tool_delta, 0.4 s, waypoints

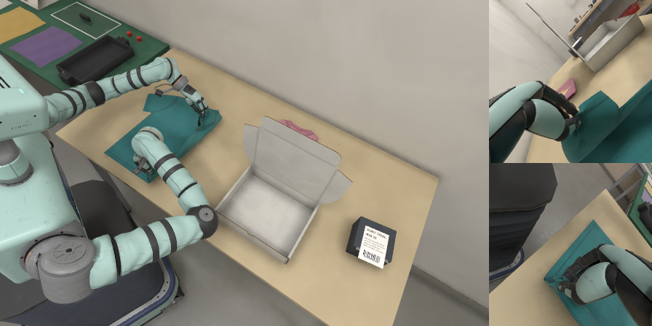R -291 881 527, 23 96 -15, -80 28 53, 0, tips 14 36 102, 17 49 105, 2 45 104. L -129 834 774, 24 96 -14, -86 28 43, 0, tips 15 -38 101, 18 -49 105, 3 -42 102. Base. Camera 1745, 4 84 55, 100 -5 0

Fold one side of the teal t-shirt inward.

R500499500500500500500t503525486i499479490m501492496 L500500500500500500500t502478487i498522489m501505497 B500500500
